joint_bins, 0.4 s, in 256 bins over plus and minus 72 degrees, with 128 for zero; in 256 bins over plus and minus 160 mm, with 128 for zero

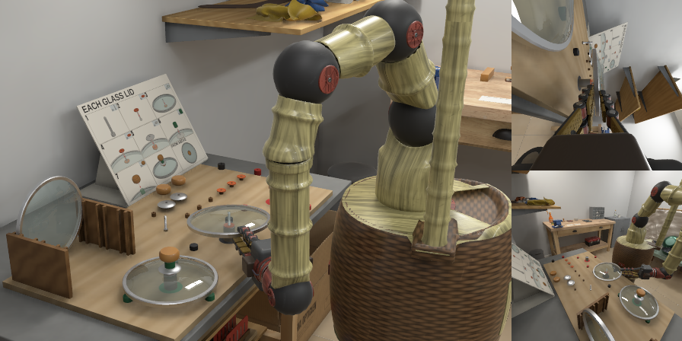R joints -60 32 59 91 -68 86 92, 384 97 77, 60 -80 -5, 3 -4 100, 11. Torso joints 254. Base. Camera -52 1391 772, 28 -89 -37, -95 -30 1

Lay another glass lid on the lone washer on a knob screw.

129 130 128 127 127 128 129 1 128 128 128 128
